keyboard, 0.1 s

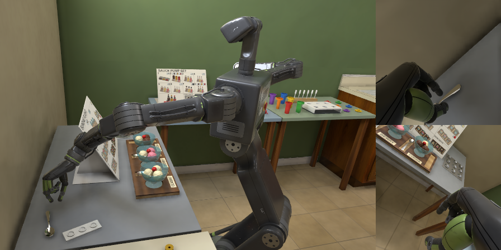R 222 487 1601, 0 100 0, -98 0 -20, 29, tips 15 16 125, 15 77 126, 6 43 74, -10 40 66, -22 39 59. L -424 663 844, 11 91 -40, 88 10 47, 4, tips 15 -33 125, 16 -61 125, 7 -44 75, -10 -40 66, -21 -39 60. Base. Camera 722, 3 38 93, 100 -8 0

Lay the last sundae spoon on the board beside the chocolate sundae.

R> x1 L> z11 thumb 0 9 1 index -1 -8 1
